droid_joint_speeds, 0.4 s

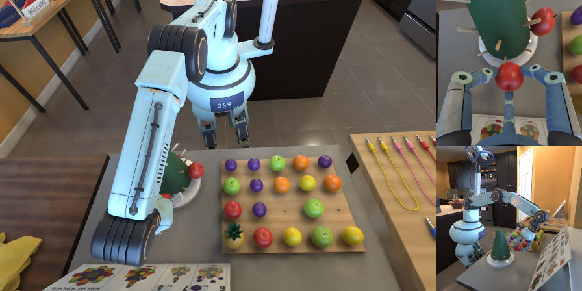R joints 26 65 43 -8 96 -69, 463 -294 881, -55 5 -84, 62 69 -36, 46, tips 0 -30 146, 27 15 146, -28 16 146. Torso joints 278. Base. Camera 721 -166 1426, -60 10 -80, 25 97 -7

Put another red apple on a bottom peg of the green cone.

[0.05, 0.02, 0.06, 0.00, -0.06, -0.03, 0.78, 0.000, 0.000, 0.000, 0.000, 0.000, 0.000, 0.000, 0.000, 0.000, 0.000, 0.000, 0.000, 0.000]
